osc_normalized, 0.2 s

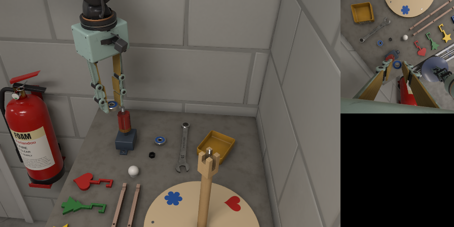R 667 371 197, 1 1 -100, -66 -75 -1, 38. Base. Camera 925 -375 756, -9 78 -62, 99 11 0

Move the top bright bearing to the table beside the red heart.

[-0.171, -0.190, -0.111, -0.007, 0.000, 0.093, 0.68, 0.000, 0.000, 0.000]
